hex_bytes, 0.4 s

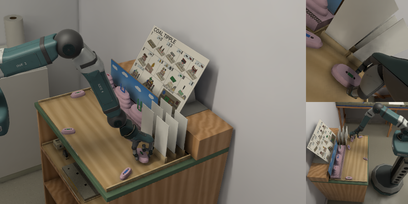R 43 1124 1340, 6 99 -10, 94 -2 33, 24, tips 13 18 124, 16 70 125, 6 45 63. Camera 1161, 4 54 84, 100 -7 0

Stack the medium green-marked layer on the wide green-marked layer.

A7E729473801858730E6A80B7AC8137F88508198008007F1
